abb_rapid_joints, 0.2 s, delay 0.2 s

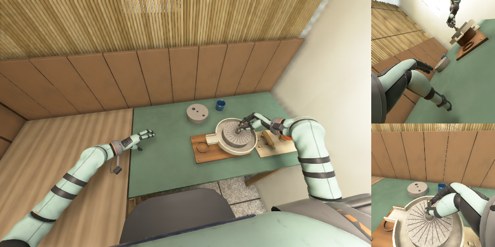R joints -9 32 21 125 90 -83 52, 371 -310 156, 11 68 -73, 99 -17 -1, 0, tips 13 30 105, 13 48 105, 5 38 54. L joints 9 39 -28 105 99 -37 -47, 418 109 63, 29 -50 -82, -41 71 -58, 81, tips 13 10 103, 18 -89 104, 3 -89 105. Torso joints 312. Base. Camera 97 -14 613, 58 -11 -81, -17 -98 1
T_ROB_R: MoveAbsJ [-9.5,32.3,20.8,125.3,90.4,-82.7,52.4], vmax, fine, tool0;
T_ROB_R: g_MoveTo 0.4;
T_ROB_R: Set_thumb [12.8,29.8,104.6];
T_ROB_R: Set_index [13.4,48.0,105.3];
T_ROB_R: Set_middle [5.5,37.7,53.9];
T_ROB_L: MoveAbsJ [9.4,38.7,-27.5,105.5,99.0,-36.6,-47.4], vmax, fine, tool0;
T_ROB_L: g_MoveTo 80.6;
T_ROB_L: Set_thumb [12.7,10.3,103.3];
T_ROB_L: Set_index [17.8,-89.0,104.3];
T_ROB_L: Set_middle [3.4,-89.5,105.3];
Set_torso [312.3];
Set_base [0.0,0.0,0.0];

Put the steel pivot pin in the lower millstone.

T_ROB_R: MoveAbsJ [-9.6,32.0,20.7,125.1,90.2,-82.5,51.8], vmax, fine, tool0;
T_ROB_R: g_MoveTo 0.0;
T_ROB_R: Set_thumb [13.0,35.7,103.2];
T_ROB_R: Set_index [14.4,41.8,103.2];
T_ROB_R: Set_middle [5.4,37.7,53.7];
T_ROB_L: Set_thumb [12.7,10.2,103.3];
Set_base [0.0,0.1,0.0];
